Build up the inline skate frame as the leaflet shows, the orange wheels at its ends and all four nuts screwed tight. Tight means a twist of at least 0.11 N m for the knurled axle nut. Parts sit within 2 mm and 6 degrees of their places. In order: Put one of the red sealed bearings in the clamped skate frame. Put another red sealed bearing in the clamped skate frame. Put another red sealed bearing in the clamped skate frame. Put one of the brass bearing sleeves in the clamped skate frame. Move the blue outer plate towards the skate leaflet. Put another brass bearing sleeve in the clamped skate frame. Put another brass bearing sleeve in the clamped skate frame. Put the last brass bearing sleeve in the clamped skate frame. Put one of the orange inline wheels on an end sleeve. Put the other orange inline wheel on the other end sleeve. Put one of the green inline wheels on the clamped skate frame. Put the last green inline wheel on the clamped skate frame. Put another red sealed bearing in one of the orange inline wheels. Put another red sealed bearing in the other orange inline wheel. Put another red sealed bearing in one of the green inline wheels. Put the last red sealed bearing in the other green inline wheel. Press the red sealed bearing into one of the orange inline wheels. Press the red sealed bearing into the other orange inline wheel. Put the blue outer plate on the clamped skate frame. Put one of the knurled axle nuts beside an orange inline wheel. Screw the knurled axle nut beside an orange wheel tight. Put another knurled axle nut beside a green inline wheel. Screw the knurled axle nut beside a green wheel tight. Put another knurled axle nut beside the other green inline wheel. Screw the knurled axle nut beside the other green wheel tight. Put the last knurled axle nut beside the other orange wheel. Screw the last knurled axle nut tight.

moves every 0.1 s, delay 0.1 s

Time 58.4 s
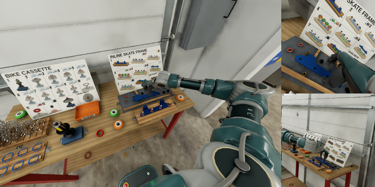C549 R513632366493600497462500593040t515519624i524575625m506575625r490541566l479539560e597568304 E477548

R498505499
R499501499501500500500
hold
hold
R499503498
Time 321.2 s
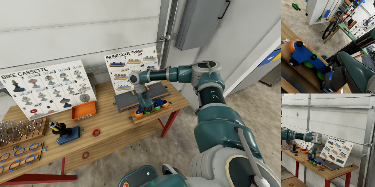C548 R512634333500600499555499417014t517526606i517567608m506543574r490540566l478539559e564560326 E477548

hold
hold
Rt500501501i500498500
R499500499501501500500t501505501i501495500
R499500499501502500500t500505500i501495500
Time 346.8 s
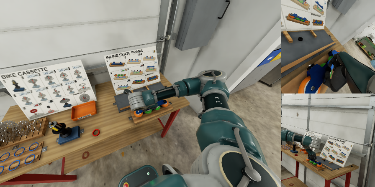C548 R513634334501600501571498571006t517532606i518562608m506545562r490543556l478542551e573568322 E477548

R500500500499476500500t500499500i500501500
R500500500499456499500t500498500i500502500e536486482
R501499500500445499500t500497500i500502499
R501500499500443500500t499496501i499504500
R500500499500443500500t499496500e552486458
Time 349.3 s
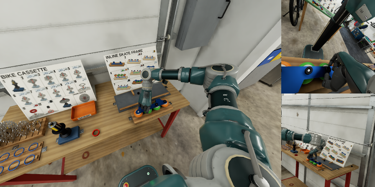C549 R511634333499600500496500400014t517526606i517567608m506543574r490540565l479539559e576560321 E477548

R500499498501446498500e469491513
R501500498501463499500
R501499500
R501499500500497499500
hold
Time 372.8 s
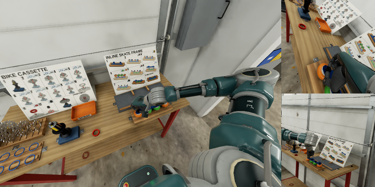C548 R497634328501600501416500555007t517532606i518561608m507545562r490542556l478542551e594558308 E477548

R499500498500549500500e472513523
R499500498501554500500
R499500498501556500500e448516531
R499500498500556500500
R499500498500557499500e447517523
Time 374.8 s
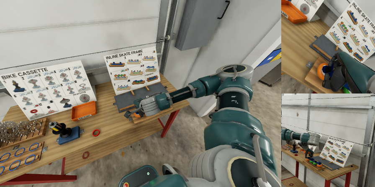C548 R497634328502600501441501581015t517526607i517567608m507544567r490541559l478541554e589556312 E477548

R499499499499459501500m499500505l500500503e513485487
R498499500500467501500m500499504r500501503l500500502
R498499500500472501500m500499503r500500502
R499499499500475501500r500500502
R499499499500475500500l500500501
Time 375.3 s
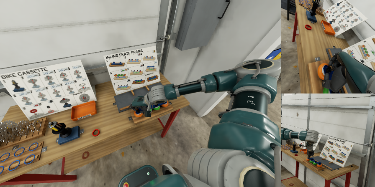C548 R497634328501600501406501533014t517526607i517567608m506543573r490541564l478540558e592550310 E477548

R499500499500475500500r500500501e495498504
R498500499500474500500e498514503
R499500498500473500500l501499501e501522502
R499499498500472500500e498521504
R498499498500464500500e490524510
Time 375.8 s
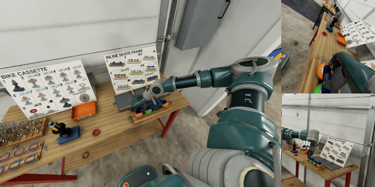C548 R496634328500600501401501483014t517526607i517567608m506543574r490541566l479539559e589553312 E477548

R498500498500453500500
R498500498499445500500
R498499498500443500500
R499499497500443499500e454503524
R500499497500443499500
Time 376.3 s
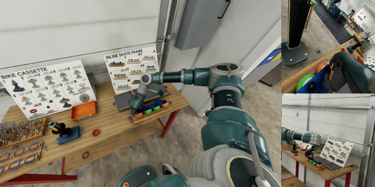C549 R496634328499600501442500418014t517526607i517567608m506543574r490540566l479539560e577559320 E477548

R500500498500443499500e454496518
R500501498501443499500
R500500499502443498500e457490512
R501499499501444498500
R501499499501459498500e473492505
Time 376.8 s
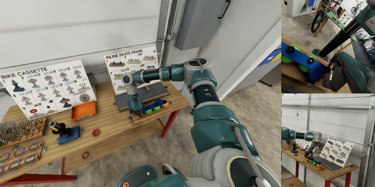C549 R496634327499600500540500408014t517526607i517567608m506543574r490540566l479539560e555558329 E477548

R501500499501481499500
R501500500
hold
hold
hold
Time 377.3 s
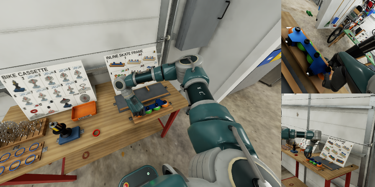C549 R497634327500600500570499429014t517526607i517567608m506543574r490540566l479539560e548557330 E477548

R499499499501501500500t501504500i501496500
R499499499501502500500t501505499i501495500
R500500499500503500500i500495500
R500500499500503500500t500503500i500498500
Rt500499500
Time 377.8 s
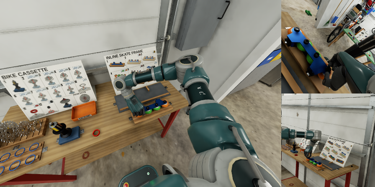C548 R497634327500600500568500426007t518530606i518563608m506543574r490540566l479539560e549557330 E477548

R499499499500506500500t500501499i501495498m500500499r500500499l500500499
R499500499500524500500t501506497i502491496m500500497r500500497l500500497
R499500499501544500500t501510495i502488494l501500497e525503496
R499500500501554500500m500500497r500500497
R499499501500556501500t502512495i502488494m500500497r500500497l501501497e540503489
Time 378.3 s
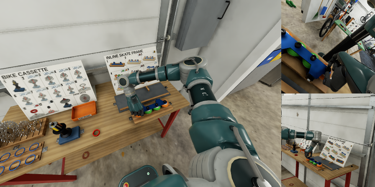C548 R497634327501600501540500408006t517531606i519561607m506543572r490540563l479539557e554557329 E477548

R500499500500556501500m500500497
R500500500500556501500t501511495m500500497r500500497l500500498e546500482
R500500500500557501500i502487494m500500497r500501497l500500498
R500500500501557501500
R501500499501555500500m500500497r500501498l500501498e541495475
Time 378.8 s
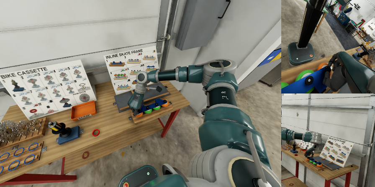C549 R496633328500600501443501418006t517532606i519562608m506543567r490540559l479540554e576557321 E477548

R501500499501553500500
R501501499500545501500
R501501499501535501500t502511494m500501499r499501499l500501499e515488487
R500501498501530500500
R500500498500528500500e506488494
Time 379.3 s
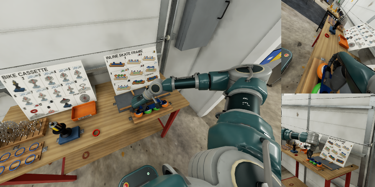C548 R496634328500600501401500489006t517532606i520562608m506544564r490542557l478541552e591554311 E477548

R500500498500528500500
R500501497500528500500
R500500497500529500500
R500501498500531500500
R500501497500536499500
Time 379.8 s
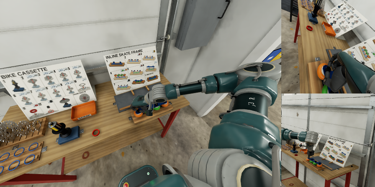C548 R497633328500600501408500539006t517532606i519562608m506544563r490542556l478541551e594553308 E477548

R499500498501540500500
R499500498501546500500e477512519
R499500498500552500500
R499500498500555500500e452513531
R499500498500556500500
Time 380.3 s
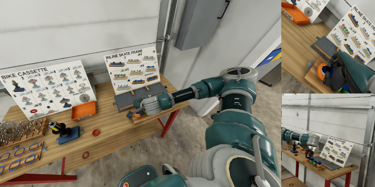C548 R497634328500600501470499596006t517532606i520561608m506544563r490542556l478541551e580562319 E477548

R498500498500556499500e444519525
R498501498500557499500t503511494m500501499r500501499e446514521
R498500498500545499500e458505514
R498500499500523498500
hold
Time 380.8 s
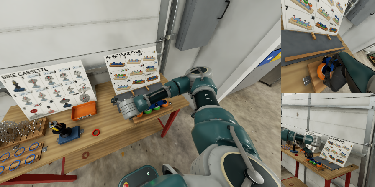C548 R498634327500600501556499583006t517532606i519561608m506545563r490543556l478541551e559568327 E477548

hold
R499500500499499500500t503509496i501490495
R499500500499494500500t501503499i500496499
R499500500499476499500t500499500i500501500e518489496
R499500500500456499500
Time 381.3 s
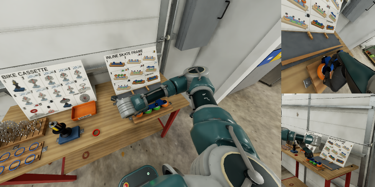C548 R497634328501600501552499586007t517531607i519562609m506545562r490543556l478541551e561566327 E477548

R500500500500445499500t500498500i500502500e549480482
R501500499500443499500t500497500i500503500
R500500499500443499500t499495500i499505500m500499502r500499501l500499501
R500499499500443499500i499504499m500499505r500499502l501498503e551485468
R499499499500447500500t500499500i499502499m500500506r500498506l501498505
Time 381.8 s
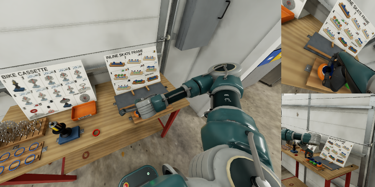C548 R497634328502600501459500591014t517526606i519566609m506544564r490542556l478541551e586557315 E477548

R499499499499453500500m500500506r500499504
R499500499499459500500i499500500m500500506
R498499500500467501500m500499505r500498503l500500502e503480496
R498499499500474501500
R499499499500477500500r500499503l500500502
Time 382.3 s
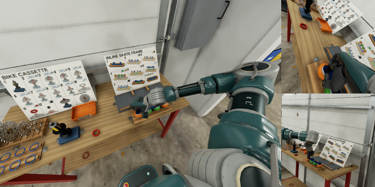C548 R497635328501600501410501543014t517526607i517567608m506544573r490540562l479539556e592551310 E477548

R500500499499477500500
R499500500500477500500l501500502e492490505
R498500500500477500500r500501501e500509502
R499500498500476500500r500501501
R499499497500475500500r500501501e501523502
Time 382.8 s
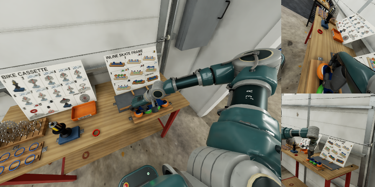C548 R496634328500600501400501499014t517526606i517567608m506543574r490540565l479539559e589547312 E477548

R498499498500473500500e499523504
R499500498500463500500e491527509
R499500498500452500500
R498500498500445500500
R498499498500443499500e457505525
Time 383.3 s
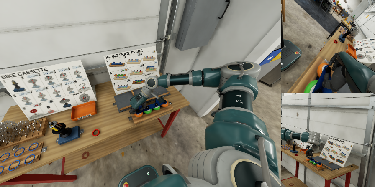C548 R496634328500600501422501437014t517526606i517567608m506543574r490540566l479539560e580557319 E477548

R499499497500443499500
R499499498500443499500e452498521
R500500498500443499500
R500500498501443499500e455496514
R501500498501443499500e459491510
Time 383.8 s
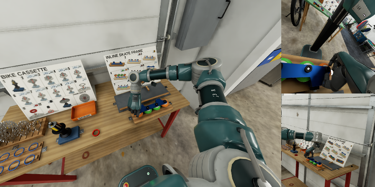C549 R496633327499600500504500400014t517526606i517567608m506543574r490540566l479539560e562557327 E477548

R501500499501446498500e463487507
R501500500501464498500
R500499500502485499500
hold
hold
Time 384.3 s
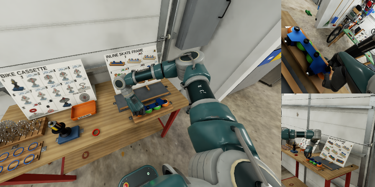C549 R497632327500600500570500428014t517526606i517567608m506543574r490540566l479539560e548553330 E477548

R500500500500500499500
hold
Rt501505500i501495500
R500500498501501500500
R500500498501502500500i500495500
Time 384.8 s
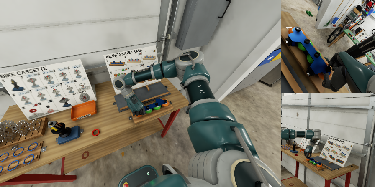C549 R497633327501600500570499428012t517527607i518566608m506543574r490540566l479539560e547553330 E477548

R500499499500503500500t500502500i500495500
R499499499500503500500t500501498i500497498
R499500499500502500500t500505496i501493495m500500497r500500497l500500498
R499500499500512500500t501510494i502489493
R499499500500532500500t501510496m500500497r500500497l501500497
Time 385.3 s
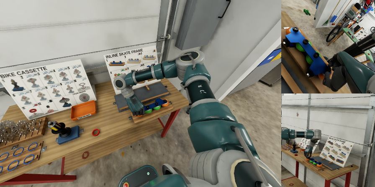C548 R497633327501600500566500425006t517531605i518562607m506543572r490540564l479539558e549554330 E477548

R499499500501549501500t501511496i502488495m500500497r500500497e531504494
R499499500501555501500m500500497r500500497l501501497
R499499500500556501500m500500497r500500497
R499500500500557501500t502511495m500500497r500500497l500500498
R499500500500557500500m500500497r500501497l500500498
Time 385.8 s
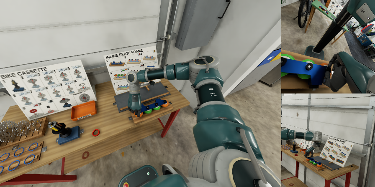C549 R496633327500600500483501402006t517532606i518562608m506543567r490540560l479540554e568557324 E477548

R500500500500556500500
R500500500501554501500i502488494m500501498l500501498
R500500500501552501500m500501498r499501498
R500500499501548500500
R500500499500540500500
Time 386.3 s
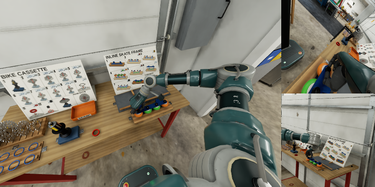C548 R496634328501600501412501452006t518532606i518562608m506544564r490541557l479541552e586558315 E477548

R500500499500533501500m500501499r500502499l500501499
R500500499500530501500e506478493
R500500498500530500500
R500500498500529499500
R500500498500529500500
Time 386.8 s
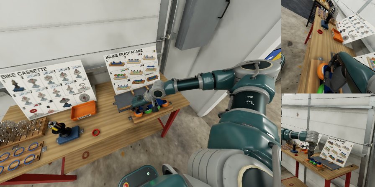C548 R497634328500600501401500513007t518531606i518561608m506545562r490543556l478542551e592551310 E477548

R500500498500529500500
R500500498500532500500
R500500498500537499500
R499500498501542500500e486512512
R499500498501548500500
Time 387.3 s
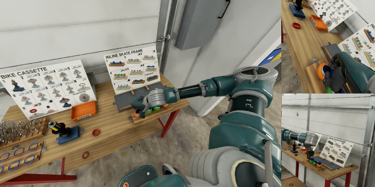C548 R497633328501600500428500569007t517532606i518561608m506545562r490543556l478542551e591558311 E477548

R499500498500553500500
R499500498500556500500e450515531
R499500498500557499500
R499500498500557499500e445517524
R499500498500556499500e447510519
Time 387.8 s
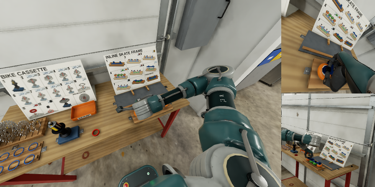C548 R497633328500600501516499599007t517532606i518561608m506545562r490543556l478542551e567566325 E477548

R499499498500539498500
R499499499500517498500e484499505
hold
hold
R499499499499499499500t502509496i502489494
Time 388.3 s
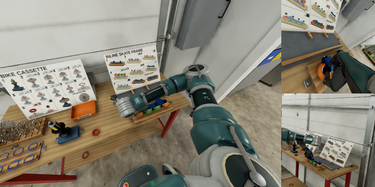C548 R498633327501600501557498582007t517532606i518561608m506545562r490543556l478542551e558565328 E477548

R499499499499495499500t501504498i501495498
R499500500499476499500t500499500i500501500
R499500500500456499500e536485489
R501499500500446499500t500498500i500502500
R501499500500443499500t500497500i500502500e558483474
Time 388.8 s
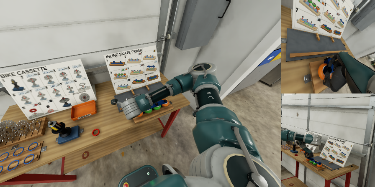C548 R497633328501600501528499596008t517531606i518563608m506545562r490543556l478542551e565562326 E477548

R501500500500443500500t499495500i499504500
R500499499500444500500
R500499499500448500500i499503500m500500501r500499501l500500501
R499500499500453500500t500501500m500499505r500498504l500498504
R498500500499459500500t501501500i500500499m500498507l500499503e511479490
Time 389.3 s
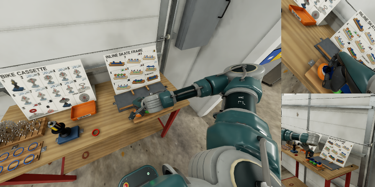C548 R497633328501600501428500570016t516525607i517567608m506545563r490542556l478542551e592555310 E477548

R498499500500467500500m500498508r500499506l501498505e501474498
R499499500500474500500m500500506r500499505l501500503
R500500499499477500500m500500504r500499504l500500503
R500500500499477500500r500500502l500500502
R499499500500476500500m500500501r500500502e494495504
